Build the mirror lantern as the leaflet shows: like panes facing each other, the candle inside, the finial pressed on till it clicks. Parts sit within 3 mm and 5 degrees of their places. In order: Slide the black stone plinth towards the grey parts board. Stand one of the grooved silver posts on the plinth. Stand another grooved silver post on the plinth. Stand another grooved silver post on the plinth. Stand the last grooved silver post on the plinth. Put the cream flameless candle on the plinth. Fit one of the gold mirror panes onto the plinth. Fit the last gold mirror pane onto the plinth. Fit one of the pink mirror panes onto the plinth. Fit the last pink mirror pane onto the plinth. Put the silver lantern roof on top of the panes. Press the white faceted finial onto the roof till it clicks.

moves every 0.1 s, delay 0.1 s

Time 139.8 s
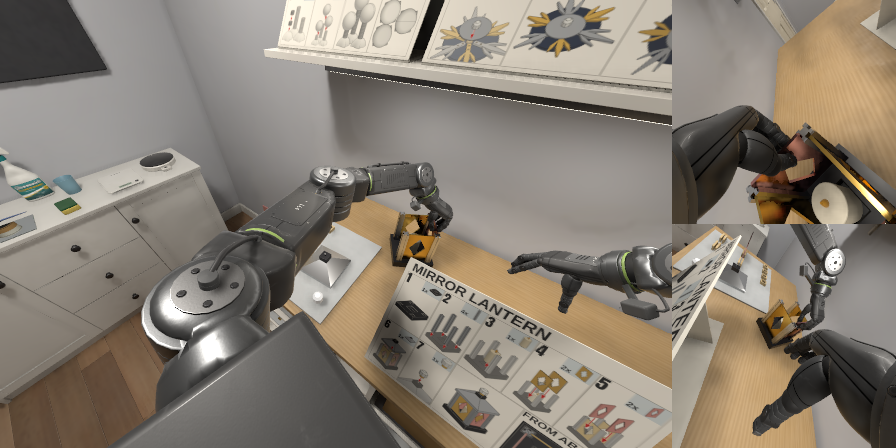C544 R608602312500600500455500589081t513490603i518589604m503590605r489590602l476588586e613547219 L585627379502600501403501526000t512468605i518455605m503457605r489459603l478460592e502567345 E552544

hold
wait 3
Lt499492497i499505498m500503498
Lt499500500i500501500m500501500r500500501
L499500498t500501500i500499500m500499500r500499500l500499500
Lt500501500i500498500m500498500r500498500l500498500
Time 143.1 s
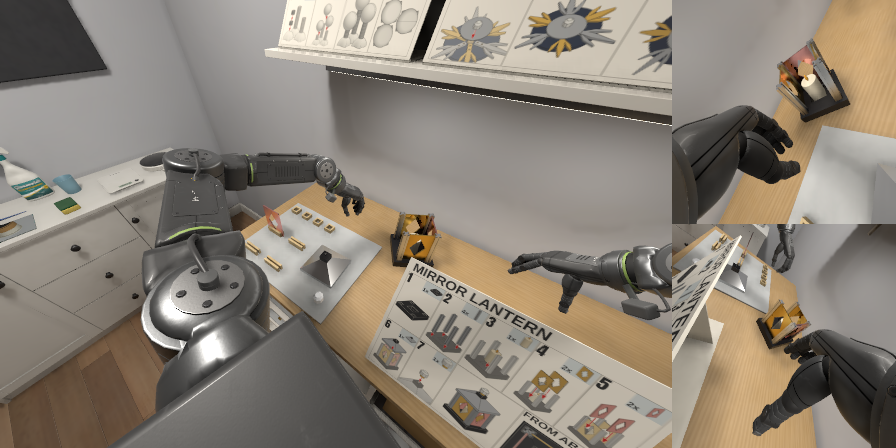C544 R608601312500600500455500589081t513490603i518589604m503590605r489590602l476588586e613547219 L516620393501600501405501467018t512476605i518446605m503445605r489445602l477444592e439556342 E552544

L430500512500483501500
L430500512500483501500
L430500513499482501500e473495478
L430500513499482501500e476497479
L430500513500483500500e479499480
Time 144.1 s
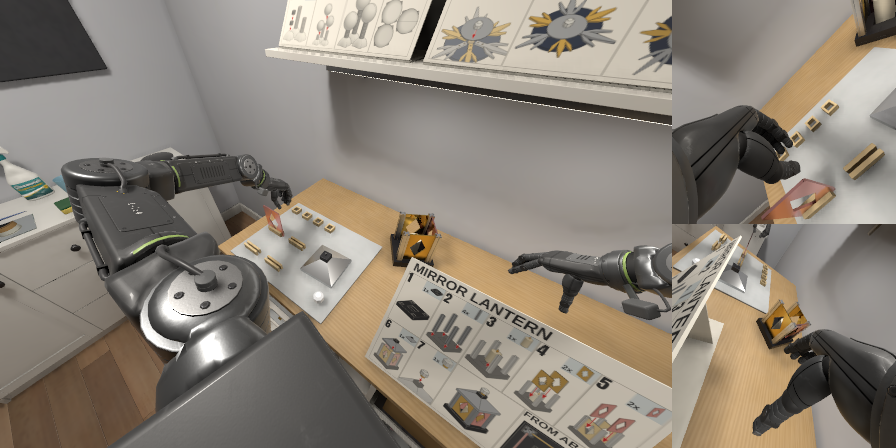C544 R609601312500600500455500589081t513490603i518589604m503590605r489590602l476588586e613548219 L457620405500600500433500426018t512476605i518446605m503445605r489445602l477444592e417551324 E552544

L475509504
L488510501500497501500
hold
hold
hold
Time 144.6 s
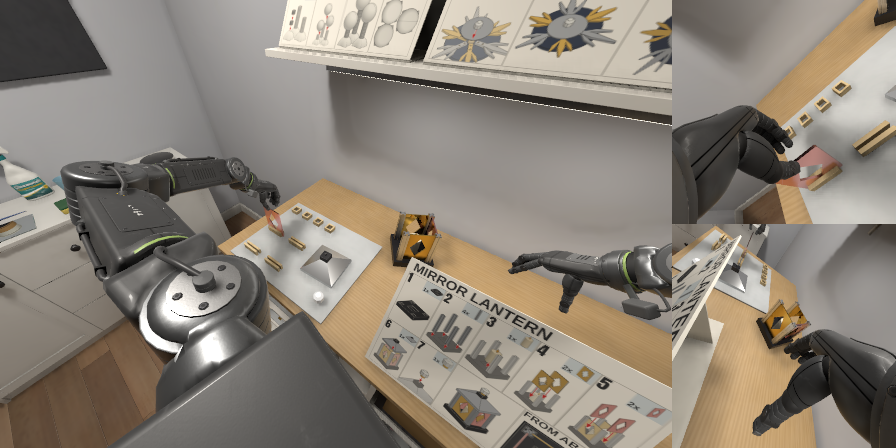C544 R609601312500600500455500589081t513490603i518589604m503590605r489590602l476588586e613548219 L448624407500600500439500421018t512476605i518446605m503445605r489445602l477444592e416551323 E552544

hold
hold
hold
L501499499
hold
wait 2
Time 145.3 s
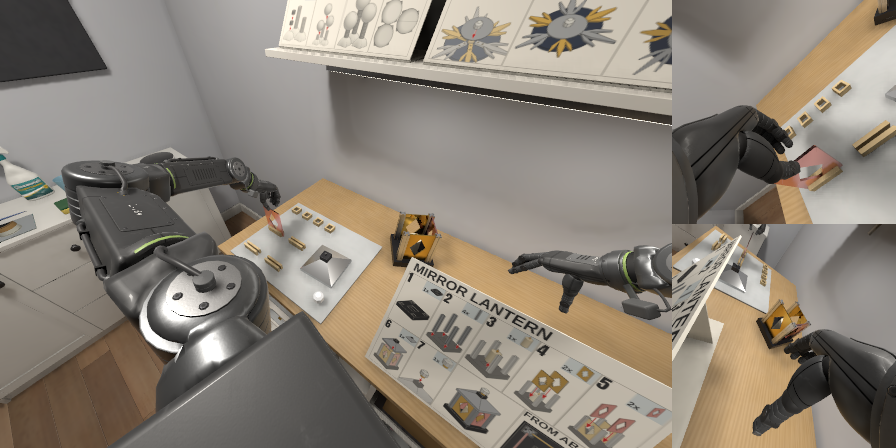C544 R609601312500600500455500589081t513490603i518589604m503590605r489590602l476588586e613548219 L449624407499600500439500421018t512476605i518446605m503445605r489445602l477444592e416551323 E552544

L500503498
L500508498
L500516499
L500522499
L500521499
L500516498
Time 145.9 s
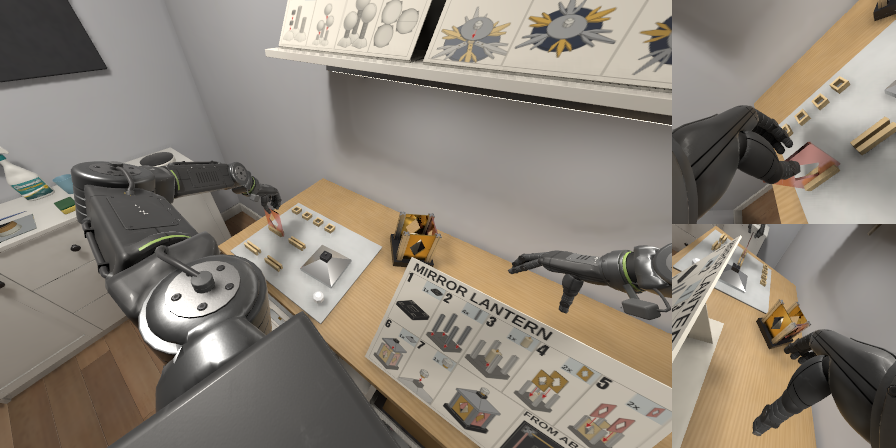C544 R609601312500600500455500589081t513490603i518589604m503590605r489590602l476588586e613548219 L449628407500600500439500421018t512476605i518446605m503445605r489445602l477444592e418553324 E552544

L500508498
L500503498
L500500498
Lt500495500i500502500m500503500r500502500l500502500
Lt500493500i500504500m500505500r500505500l500505500
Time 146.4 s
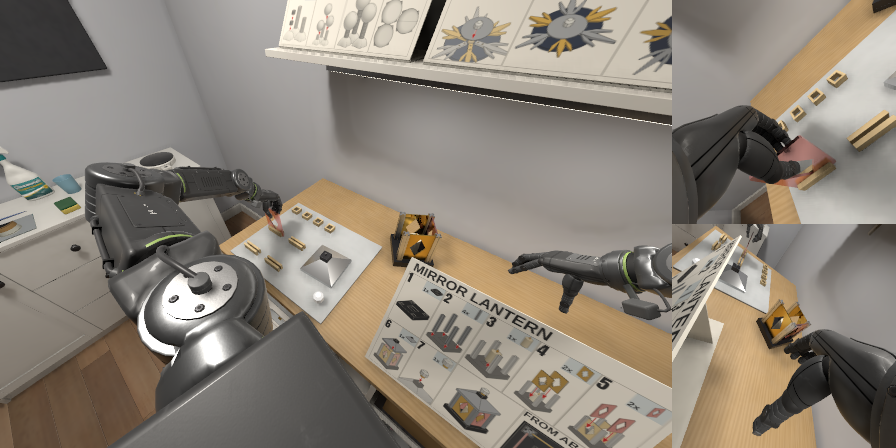C544 R609601312500600500455500589081t513490603i518589604m503590605r489590602l476588586e613548219 L449633407500600500439500421018t512476605i518446605m503445605r489445602l477444592e419554326 E552544

Lt500493500i500504500m500505500
Lt500493500i499505500m500505500r500505500l500505500
Lt500494500i500505500m500505500r500505500l500505500
Lt500494499i500505500m500505500r500505500l500505500
L500498498i500505500m500506500r500505500l500505500
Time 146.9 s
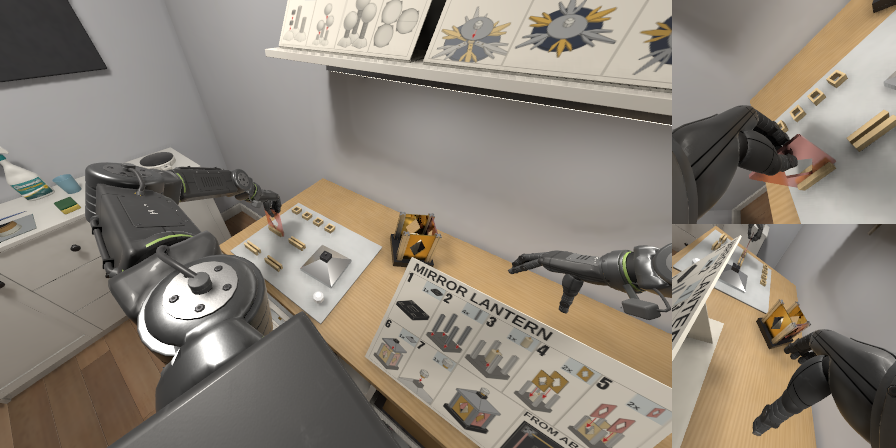C544 R609601312500600500455500589081t513490603i518589604m503590605r489590602l476588586e613548219 L449633407499600500439500421003t512467605i518451605m503452606r489451602l477450592e419554326 E552544

L500493498t500495498i500502499m500501499r500506500l500505500
L500485498t501488496i499504498m500502498r501501500
L502475498t502481493i499506497m501503498r501502499
L506469497500501499500t502479492i499507497m501504498r501503499
L518470495501505499500l501502499
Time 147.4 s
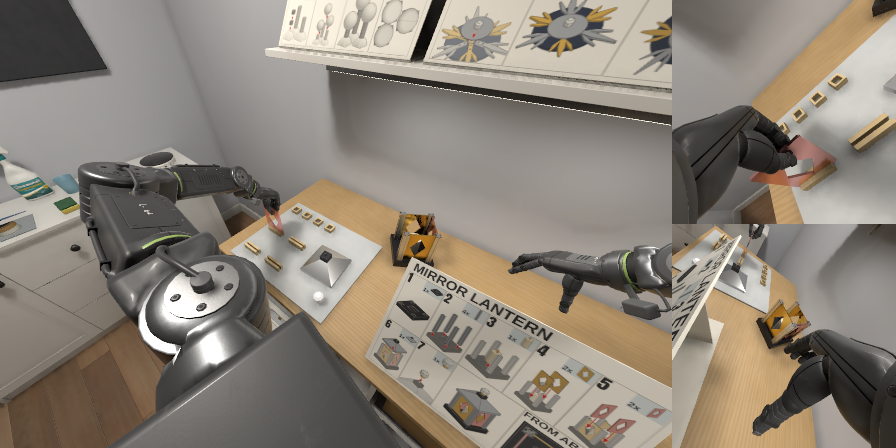C544 R609601312500600499455500589081t513490603i518589604m503590605r489590602l476588586e613548219 L449629407499600500439500421000t512466605i517454605m503454605r489454603l476455592e418553324 E552544

L530476492501509499500t502482493i500509497r500503499
L545480488500513500500t501483493i500511496r500503499
L556482486500516500500
L562481484500518499500
L564481484500519499500
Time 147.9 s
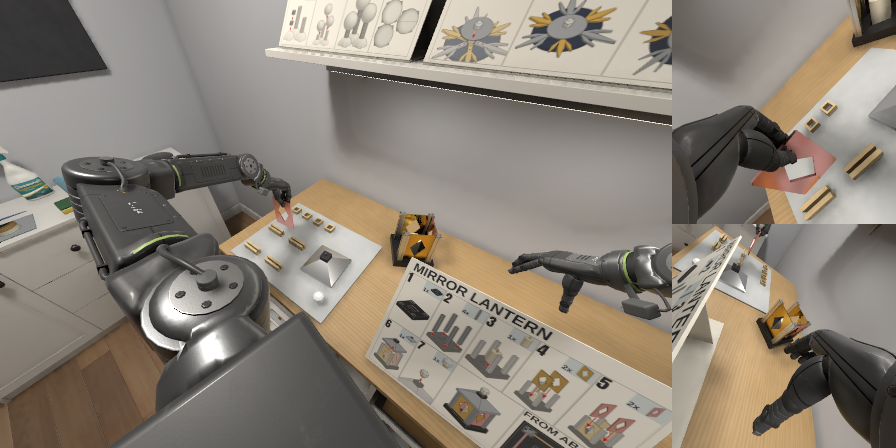C544 R609601312500600500455500589081t513490603i518589604m503590605r489590602l476588586e613548219 L463619404500600500429500430000t514464605i518452606m504454605r489456603l477457591e418550324 E552544

L565480483500519499500
L565480483500519499500
L564480484500519499500
L564480484500519499500
L565480484500519499500
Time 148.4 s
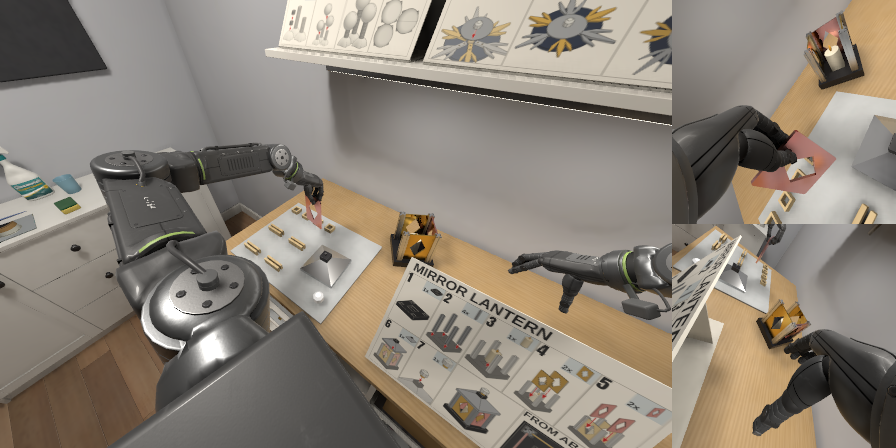C544 R609601312500600500455500589081t513490603i518589604m503590605r489590602l476588586e613547219 L490611397501600500412501453000t514464605i518452606m504454605r489456603l477457591e424551331 E552544

L565481483500519499500
L565481483501519499500t499484493r501503499
L564480483501519499500
L564480483501519499500e544502525
L564480484500519499500e548500524
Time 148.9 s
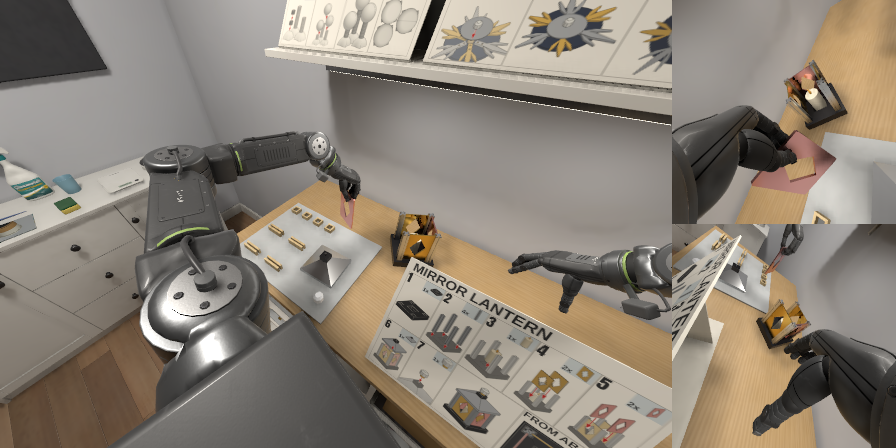C544 R609601312500600500455500589081t513490603i518589604m503590605r489590602l476588586e613547219 L518603391502600501402502479000t514464605i518452606m504454605r490457603l477457591e437553341 E552544

L565480484500519499500e553498522
L564481484500519499500e556498519
L563481483501519499500
L559482484501517499500
L549487486501514499500
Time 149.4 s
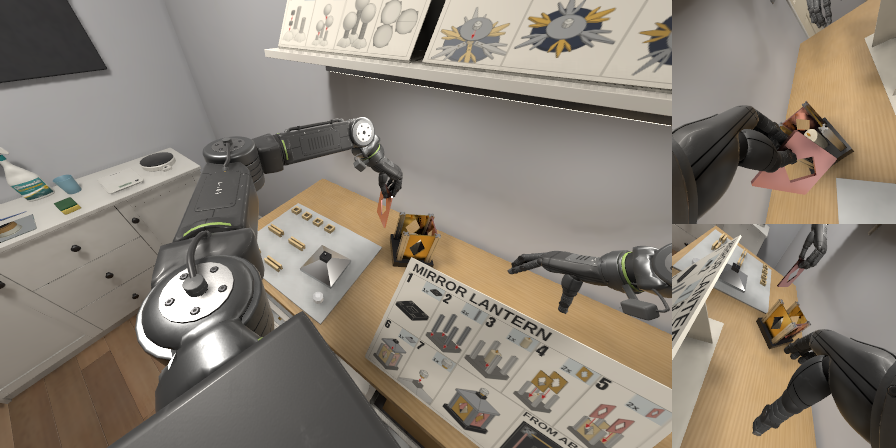C544 R608602312500600500455500589081t513490603i518589604m503590605r489590602l476588586e613547219 L546596384502600499400502508000t514465605i518452606m504454605r490457603l477457591e459553349 E552544

L536492489501511500500
L521501493
L510508496500503500500
L503508498500501499500
hold
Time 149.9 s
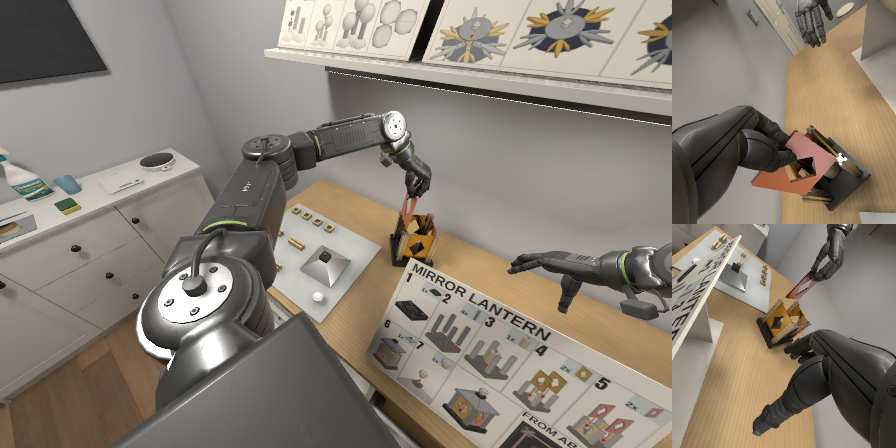C544 R608602312500600500455500589081t513490603i518589604m503590605r489590602l476588586e613547219 L561594381502600500403502523000t514465605i518452606m504454605r490457603l477457591e473553351 E552544

hold
hold
L499500498501501499500
L498501498502503499500
L498502498502505498500t498484493r500504498
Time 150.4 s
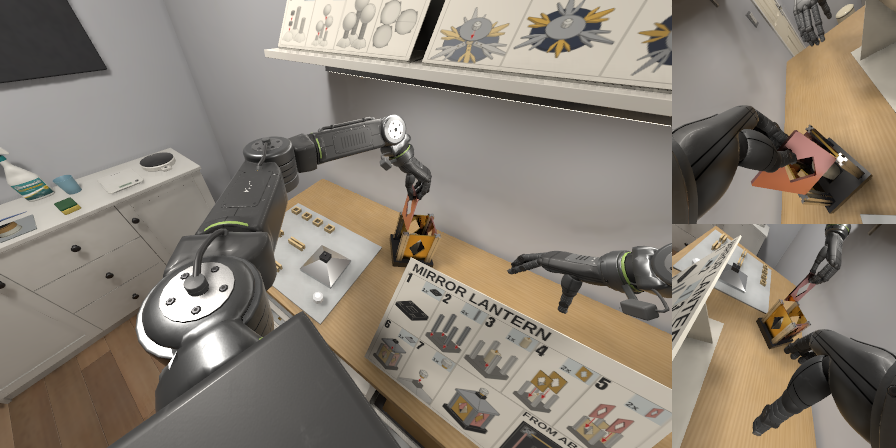C544 R608602312500600500455500589081t513490603i518589604m503590605r489590602l476588586e613547219 L561596381504600500403503524000t514465605i518452606m504454605r490457603l477457591e473554351 E552544

L498502498502505498500
L498502498
L499502498
hold
L500501498
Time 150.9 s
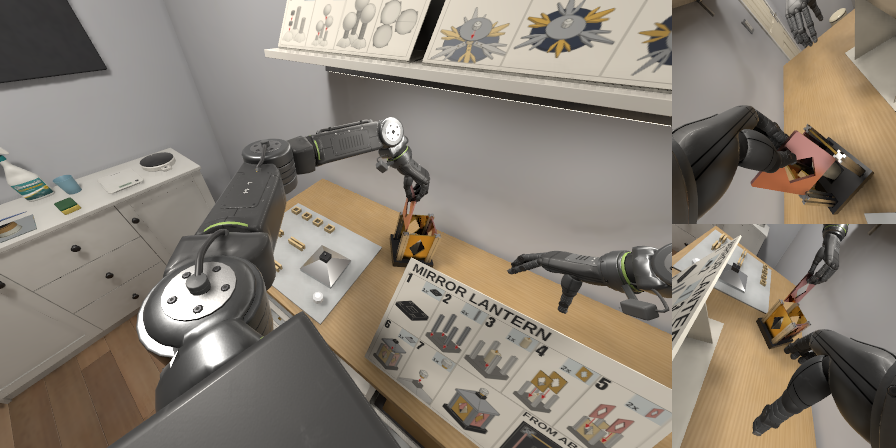C544 R608602312500600500455500589081t513490603i518589604m503590605r489590602l476588586e613547219 L560597381506600502404505529000t513465605i518452606m504454605r489457602l477457591e473555351 E552544

L500502498m500503499
L499503498
L499503498
L499503498
hold
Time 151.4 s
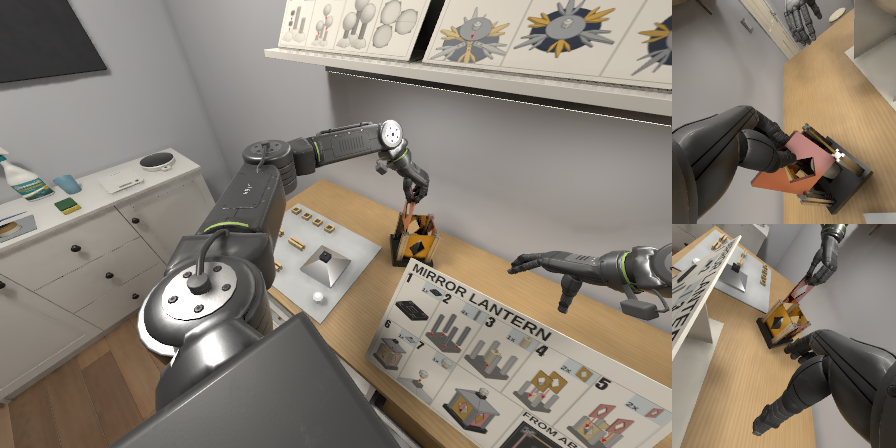C544 R608602312500600500455500589081t513490603i518589604m503590605r489590602l476588586e613547219 L560598381505600502404505529000t513465605i518452606m504454605r489457602l477457591e472556351 E552544

hold
hold
L500506499
L500514499
L500528498
L500538498499500500500e506512499
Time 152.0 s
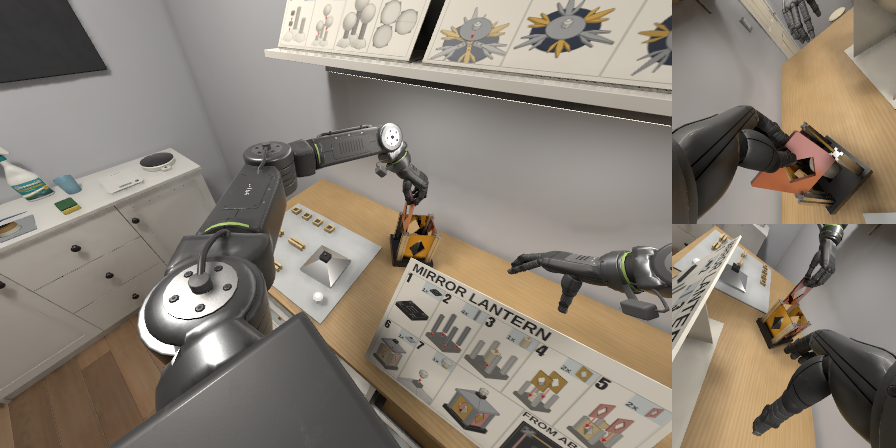C544 R608602312500600500455500589081t513490603i518589604m503590605r489590602l476588586e613547219 L560601381506600502404505529000t513465605i518452606m504454605r489457602l477457591e473557351 E552544

L500545498
L500547499
L499545498
L499540498
L499530498
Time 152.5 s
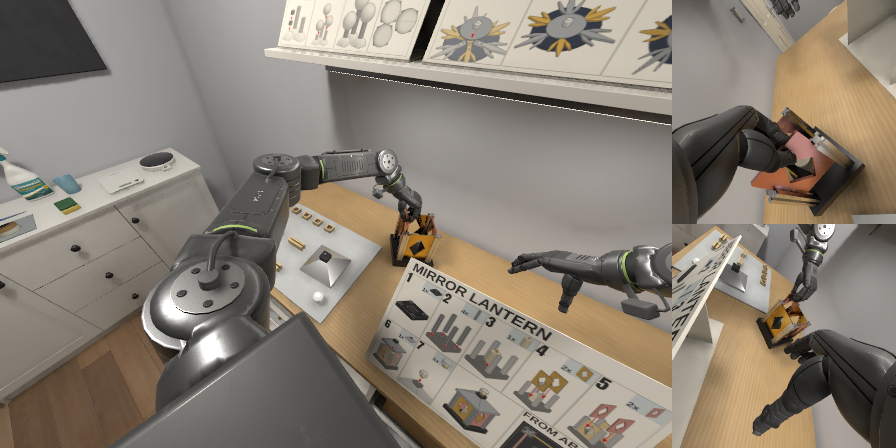C544 R608601312500600500455500589081t513490603i518589604m503590605r489590602l476588586e613547219 L561619381505600501404505529000t513465605i518452606m504454605r489457602l477457591e475563350 E552544

L500521498
L500511498
hold
hold
hold
